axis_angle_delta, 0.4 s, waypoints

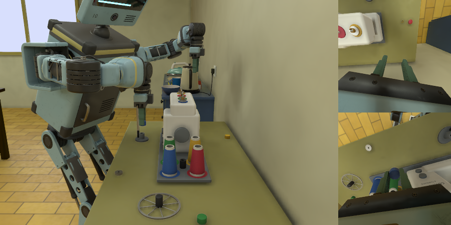R 363 -71 182, 0 0 -100, -42 91 0, 26. L 394 397 346, 0 0 -100, -20 98 0, 40. Base. Camera 968 -958 517, -46 85 -27, 88 48 0

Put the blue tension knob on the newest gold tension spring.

right position: 6.2 8.5 10.5; rotation: 0.01 -0.06 1.00 5.5; gripper: 0.0
left position: 0.0 0.0 0.0
base: 0.0 0.0 0.0
